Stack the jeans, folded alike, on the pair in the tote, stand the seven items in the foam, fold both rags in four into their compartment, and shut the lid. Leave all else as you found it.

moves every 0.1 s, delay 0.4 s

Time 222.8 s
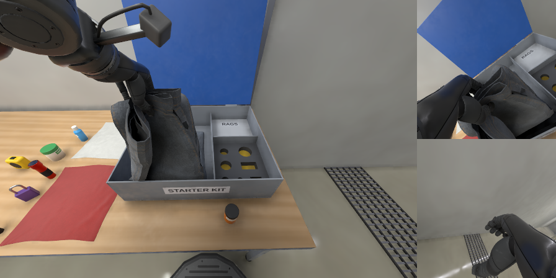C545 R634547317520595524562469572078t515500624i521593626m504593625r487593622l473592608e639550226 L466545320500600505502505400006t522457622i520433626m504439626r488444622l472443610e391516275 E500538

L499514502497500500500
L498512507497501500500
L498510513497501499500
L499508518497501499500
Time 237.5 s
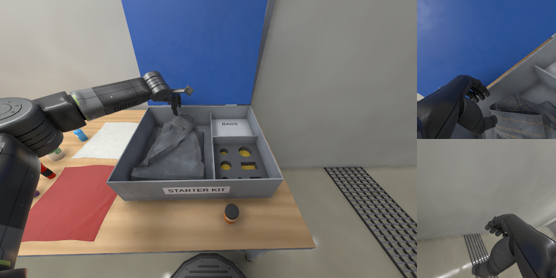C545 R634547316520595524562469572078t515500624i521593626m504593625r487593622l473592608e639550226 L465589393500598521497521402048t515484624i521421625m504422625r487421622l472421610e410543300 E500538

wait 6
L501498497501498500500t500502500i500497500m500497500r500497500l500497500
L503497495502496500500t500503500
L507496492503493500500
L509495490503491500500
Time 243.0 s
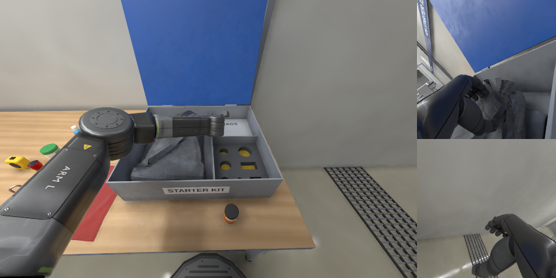C545 R634547316520595524562469572078t515500624i521593626m504593625r487593622l473592608e639550226 L476605381464586535562550440053t515487624i521419625m504418625r487418622l473417609e444553309 E500538

Lt500496500i500505500m500505500r500505500
Lt500496500i500505500m500505500r500506500l500505500
Lt500496500i500505500m500505500r500506500l500505500
Lt500496500i500505500m500505500r500506500l500505500
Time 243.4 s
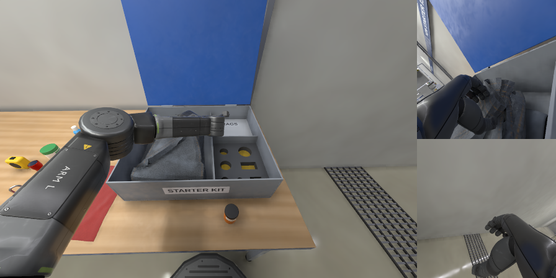C545 R634547316520595524562469572078t515500624i521593626m504593625r487593622l473592608e639550226 L476605381464586535562550440043t515483624i521425625m504424625r487424622l473423609e444553309 E500538

Lt500496500i500505500m500505500r500506500l500505500
Lt500496500i500506500m500505500r500506500l500505500
Lt500495500i500506500m500505500r500506500l500505500
Lt500495500i500506500m500505500r500506500l500505500
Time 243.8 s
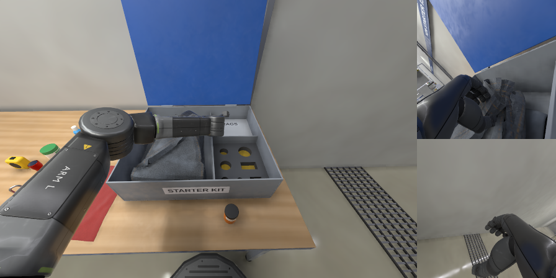C545 R634547316520595524562469572078t515500624i521593626m504593625r487593622l473592608e639550226 L476605381464586535562550440033t515479624i521431625m504431625r487431622l473430609e444553309 E500538

Lt500495500i500506500m500505500r500506500l500505500
Lt500495500i500506500m500505500r500506500l500505500
Lt500494500i500507500m500506500r500506500l500505500
Lt500494500i500507500m500506500r500506500l500505500
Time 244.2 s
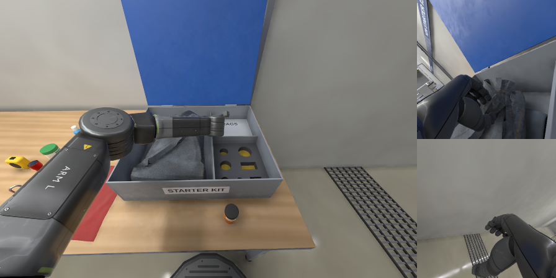C545 R634547316520595524562469572078t515500624i521593626m504593625r487593622l473592608e639550226 L476605381464586535562550440023t515475624i521437626m504437625r487439622l473436609e444553309 E500538

Lt500493500i500508499m500506500r500506500l500505500
Lt501493500i500509498m500506500r500505499l500505500
Lt501492500m500506500l500505500
Lt501493499m500506499l500504500
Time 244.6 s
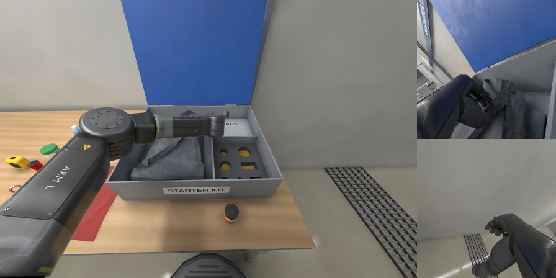C545 R634547316520595524562469572078t515500624i521593626m504593625r487593622l473592608e639550226 L476605381464586535562550440012t515470625i521443626m504443626r487446622l473442609e444553309 E500538

Lt503476491i498514494m501507496
Lt506458479i497524489m501512493
Lt509447466i496531482m502516490
hold
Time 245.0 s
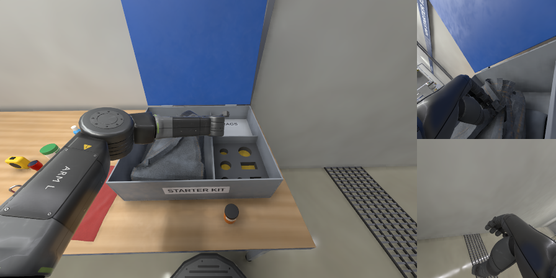C545 R634547316520595524562469572078t515500624i521593626m504593625r487593622l473592608e639550226 L476605381464586535562550440003t514467626i521448626m504449627r487452621l473449609e444553309 E500538

hold
hold
L499500499
hold
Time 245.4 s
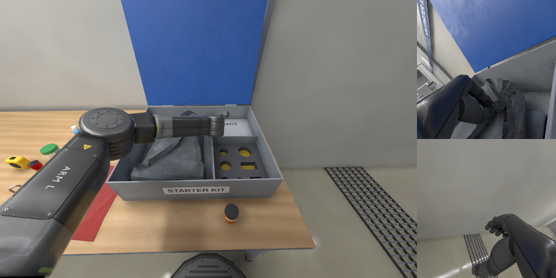C545 R634547316520595524562469572078t515500624i521593626m504593625r487593622l473592608e639550226 L476605381464586535562550440000t514465625i521449626m505450626r487453621l473451609e444553309 E500538

hold
L500499498
hold
hold
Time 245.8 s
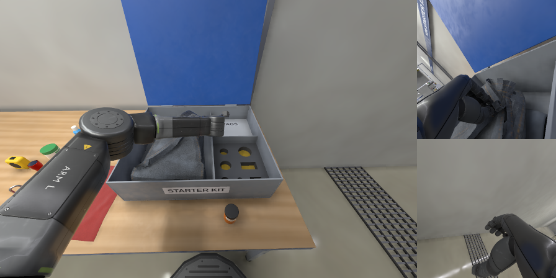C545 R634547316520595524562469572078t515500624i521593626m504593625r487593622l473592608e639550226 L476605381464586535563550440000t514464625i522449626m503451626r487453621l473451609e444553309 E500538

L499500499
hold
hold
L499499499499500500500
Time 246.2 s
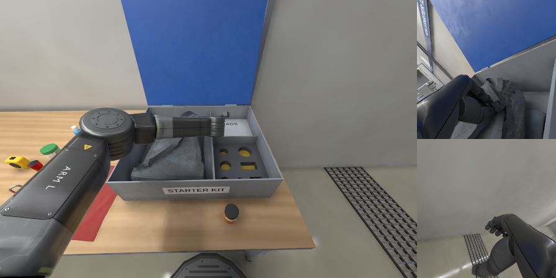C545 R634547316520595524562469572078t515500624i521593626m504593625r487593622l473592608e639550226 L476605381464586535563550440000t514464625i522449626m503451626r487453621l473451609e444553309 E500538

hold
L499500499
hold
hold
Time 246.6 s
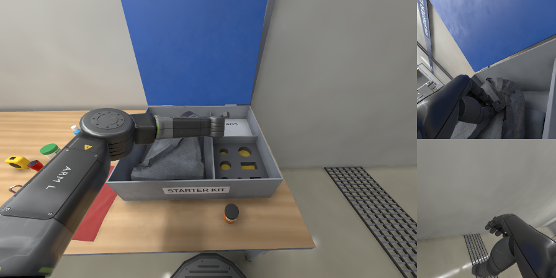C545 R634547316520595524562469572078t515500624i521593626m504593625r487593622l473592608e639550226 L476606381464586535562550440000t514464625i522449626m503451626r487453621l473451609e444554309 E500538

hold
L500499498
hold
L499500499
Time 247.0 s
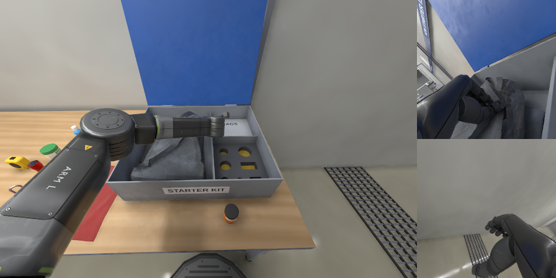C545 R634547316520595524562469572078t515500624i521593626m504593625r487593622l473592608e639550226 L476606381464587534562550440000t514464625i522449626m503451626r487453621l473451609e445554309 E500538

L499500499
hold
hold
hold
hold
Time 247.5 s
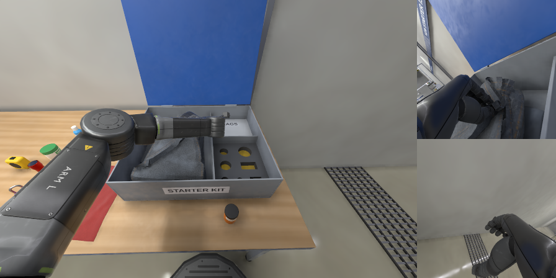C545 R634547316520595524562469572078t515500624i521593626m504593625r487593622l473592608e639550226 L477606380464587534562550440000t514464625i522449626m503451626r487453621l473451609e445554309 E500538

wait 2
L498497500500500499500
L497494500499500499500
L495490501498499498500
L494488502498499497500
L492486504497499496500e495489500
L491485504496499496500
L491484504496498496500
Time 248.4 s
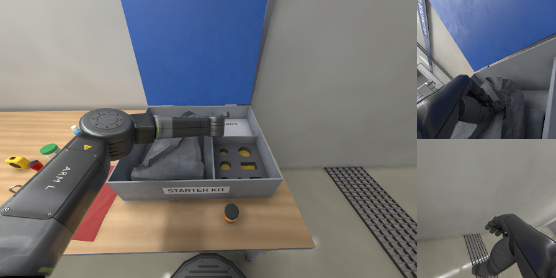C545 R634547316520595524562469572078t515500624i521593626m504593625r487593622l473592608e639550226 L476606380465587534563549440000t514464625i522449626m503451626r487453621l473451609e444553309 E500538

L490486503496498496500t509448467
L489487504497499496500
L488488504497499495500
L489489504497499496500
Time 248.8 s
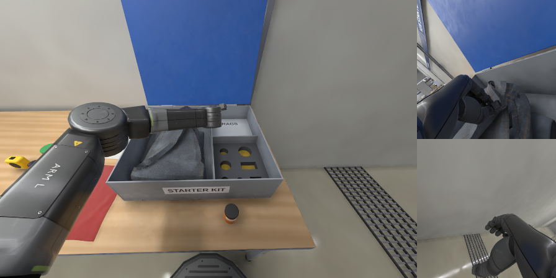C545 R634547316520595524562469572078t515500624i521593626m504593625r487593622l473592608e639550226 L474600382468590529566543439000t514464625i522449626m503451626r487453621l473451609e442549309 E500538

L488490504496498496500
L488492504496498495500
L487493505496498494500
L485493505496498494500
